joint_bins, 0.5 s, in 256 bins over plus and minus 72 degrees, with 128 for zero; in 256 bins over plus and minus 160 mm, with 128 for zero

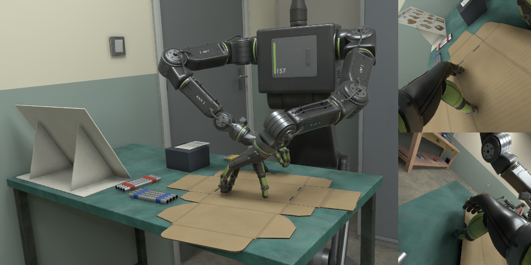R joints 87 34 -135 109 47 12 20, 332 -5 29, -1 37 -93, 2 93 37, 60, tips 15 9 124, 21 84 125, 4 84 125, -12 85 122, -28 87 109. L joints 58 2 -52 42 79 -72 -76, 552 -24 15, 3 -3 -100, 13 99 -3, 96, tips 16 11 123, 21 -106 124, 4 -106 126, -13 -107 121, -28 -104 102. Torso joints 423. Base. Camera 1549 375 399, -86 -46 -19, -46 88 -6

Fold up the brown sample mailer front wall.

131 125 125 124 128 132 132 160 128 128 128 128 128 128 128 128 128 128 128 128 128 128 128 128 128 128 128 128 128 128 231 128 128 128 128 128 128 127 128 127 128 128 128 128 128 128 128 128 128 128
